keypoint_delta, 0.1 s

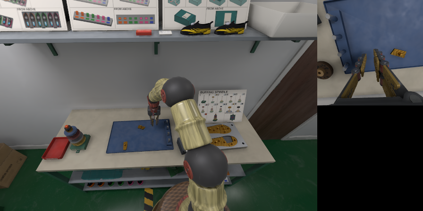R -30 834 616, 1 100 -1, -100 1 2, 21. Base. Camera 950, 0 72 70, 100 0 0

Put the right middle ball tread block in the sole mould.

R454508512497500493498499505 B500500500
